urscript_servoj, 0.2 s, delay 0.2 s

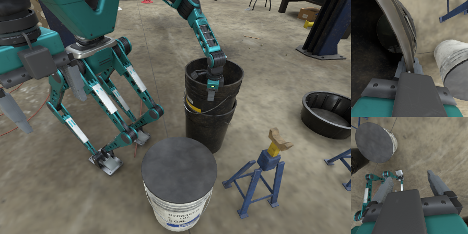R joints 79 71 -71 100 -92 100 -151, 430 -384 820, 0 0 -100, 0 -100 0, 94. L joints 54 29 -85 61 62 -71 60, 486 246 489, -5 14 -99, 37 -92 -15, 19. Torso joints 26. Camera 758 -484 1036, -41 62 -67, 83 55 1
servoj([1.3870, 1.2390, -1.2355, 1.7525, -1.6006, 1.7398, -2.6409]) # right
rq_move(0) # right
servoj([0.9346, 0.5022, -1.4794, 1.0602, 1.0770, -1.2362, 1.0462]) # left
rq_move(204) # left
set_torso([0.026])

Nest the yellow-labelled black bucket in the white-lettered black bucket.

servoj([1.3858, 1.2420, -1.2354, 1.7544, -1.6000, 1.7374, -2.6419]) # right
servoj([0.9351, 0.4542, -1.4926, 0.9945, 1.0626, -1.2647, 1.0504]) # left
rq_move(255) # left
